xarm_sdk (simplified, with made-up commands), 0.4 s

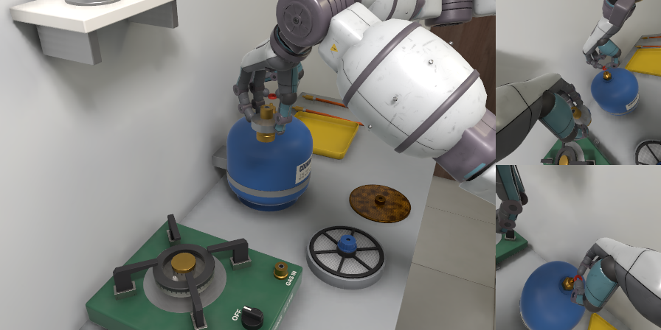R 881 149 269, 0 0 -100, 100 4 0, 5, tips 24 39 134, 27 73 136, 9 56 79. L 836 352 321, 1 0 -100, -83 55 -1, 47, tips 22 -24 153, 34 -91 155, 9 -91 154. Base. Camera 641 1061 700, 26 -79 -55, -95 -31 1
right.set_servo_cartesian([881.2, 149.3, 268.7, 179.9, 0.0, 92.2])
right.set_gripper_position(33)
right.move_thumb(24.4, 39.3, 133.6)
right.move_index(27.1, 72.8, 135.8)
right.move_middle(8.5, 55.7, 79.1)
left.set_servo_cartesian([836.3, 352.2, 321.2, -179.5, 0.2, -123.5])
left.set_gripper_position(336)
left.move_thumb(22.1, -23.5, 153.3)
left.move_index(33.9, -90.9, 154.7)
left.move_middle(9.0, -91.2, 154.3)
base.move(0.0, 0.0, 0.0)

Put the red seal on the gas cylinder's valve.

right.set_servo_cartesian([882.0, 155.9, 254.8, 179.7, 0.1, 92.1])
right.set_gripper_position(0)
right.move_thumb(25.0, 49.2, 128.7)
right.move_index(28.8, 64.1, 131.4)
right.move_middle(8.5, 55.7, 79.0)
left.set_servo_cartesian([836.2, 352.5, 321.6, -179.5, 0.1, -123.5])
left.set_gripper_position(229)
left.move_thumb(24.0, -53.0, 146.2)
left.move_index(31.7, -75.3, 151.5)
left.move_middle(8.7, -76.5, 150.1)
base.move(-0.1, 0.1, 0.0)
